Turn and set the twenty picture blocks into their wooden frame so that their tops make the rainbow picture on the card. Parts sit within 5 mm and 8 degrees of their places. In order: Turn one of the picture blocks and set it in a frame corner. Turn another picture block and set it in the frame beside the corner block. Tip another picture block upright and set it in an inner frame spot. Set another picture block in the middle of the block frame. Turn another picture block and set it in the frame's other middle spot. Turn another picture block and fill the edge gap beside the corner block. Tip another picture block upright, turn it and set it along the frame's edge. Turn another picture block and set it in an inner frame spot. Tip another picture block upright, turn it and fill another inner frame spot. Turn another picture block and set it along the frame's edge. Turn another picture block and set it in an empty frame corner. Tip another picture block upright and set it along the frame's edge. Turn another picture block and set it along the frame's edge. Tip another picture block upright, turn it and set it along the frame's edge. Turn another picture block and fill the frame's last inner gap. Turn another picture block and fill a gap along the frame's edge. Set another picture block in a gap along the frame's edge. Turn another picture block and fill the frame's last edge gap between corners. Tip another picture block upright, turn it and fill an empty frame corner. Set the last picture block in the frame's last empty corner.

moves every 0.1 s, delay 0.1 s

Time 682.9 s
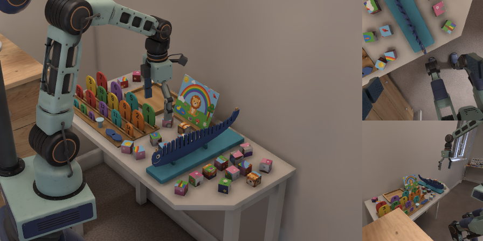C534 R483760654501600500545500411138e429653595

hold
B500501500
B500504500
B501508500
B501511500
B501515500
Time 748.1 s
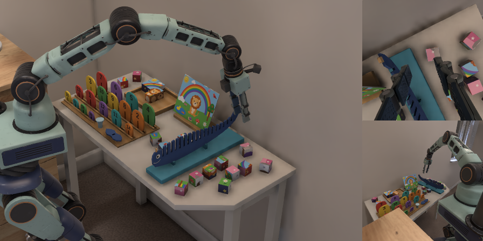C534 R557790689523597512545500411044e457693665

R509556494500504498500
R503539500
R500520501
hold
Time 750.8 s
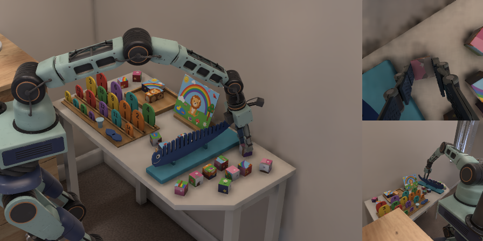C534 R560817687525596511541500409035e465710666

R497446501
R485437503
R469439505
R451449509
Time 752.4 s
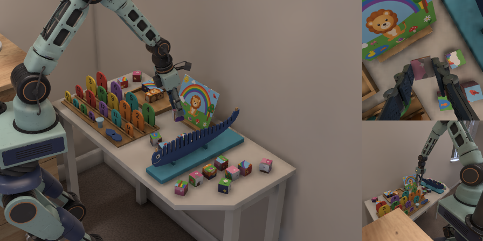C534 R498803721525596510540499409035e430669685

hold
hold
hold
R500505501
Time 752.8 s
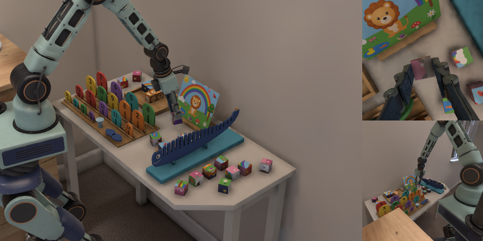C534 R497806722525596511540500409035e431670686

R501512501501499499500
R501517500
R500519499
R499520500
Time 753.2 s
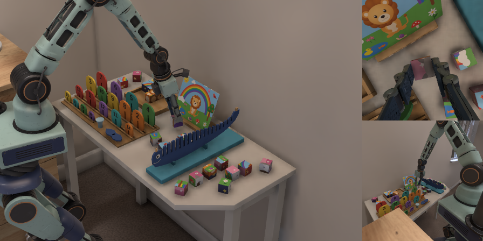C534 R497810722526596512541500409035e433672687

R500518500
R500512500
R500506500
R500502500
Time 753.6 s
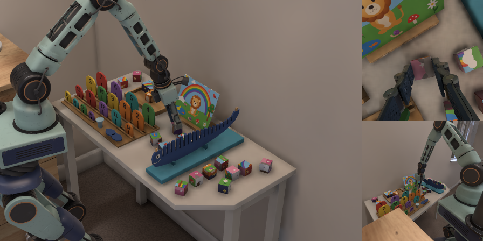C534 R497817722526596512541500409035e437677690

hold
hold
R500500500500500500510
R500500500500500500509
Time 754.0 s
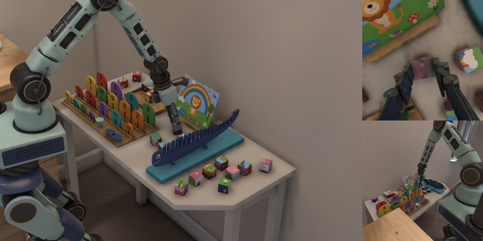C534 R497818722526596512541500409035e437677690

hold
hold
R500494500500502499500
R499484501500505498500
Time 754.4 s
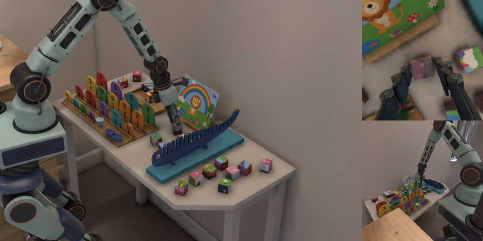C534 R497818722526596512541500409044e437677690

R498473502499514498500e475485511
R498465503497527497500e462484525
R499470506495539497500e459495542
R499484508493546498500
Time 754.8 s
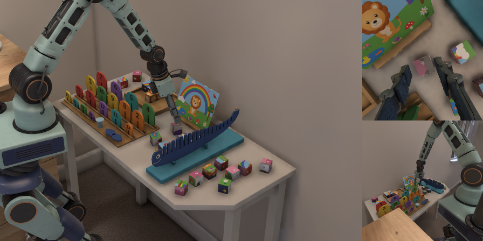C534 R496807722531595505520498402044e427671695

R499497508493547497500
R498501508493545491500
R497503507491540484500
R497503508487536477500
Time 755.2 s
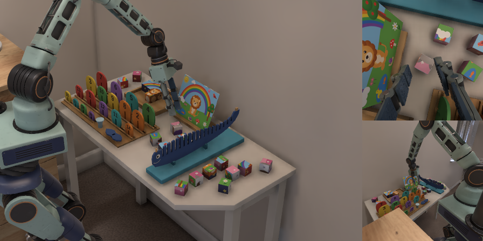C534 R496803726530592475454491412044e415680717

R498505508484532475500
R499508508483529478500
R500515505486523486500
R500523503491515493500
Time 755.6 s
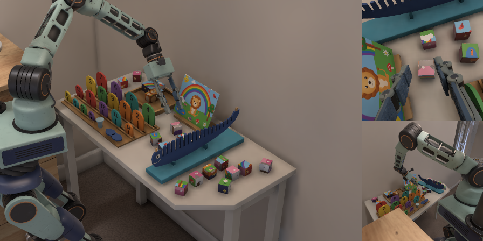C534 R494805730536572441416498446044e402706740

R501520500496508497500
R500510499
hold
R500500500
